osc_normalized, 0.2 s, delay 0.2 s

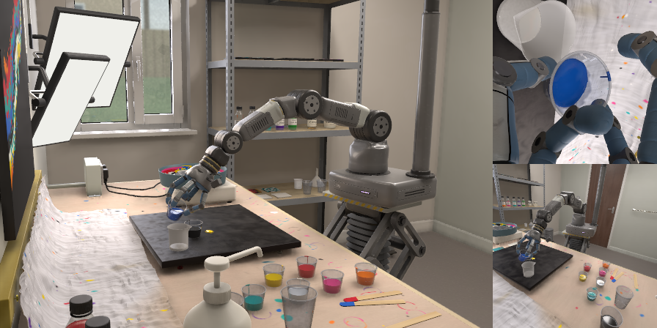R 686 -95 148, 66 -10 -75, 48 -71 51, 43, tips 0 -28 123, 50 0 123, 0 29 125, 17 0 79. Camera 1274 1050 487, -57 -80 -17, -81 58 0

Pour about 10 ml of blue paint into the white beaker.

[0.030, 0.007, -0.004, -0.199, 0.014, 0.219, 0.54, 0.000, 0.000, 0.000, 0.000, 0.000, 0.000, 0.000, 0.000, 0.000, 0.000, 0.000, 0.000]
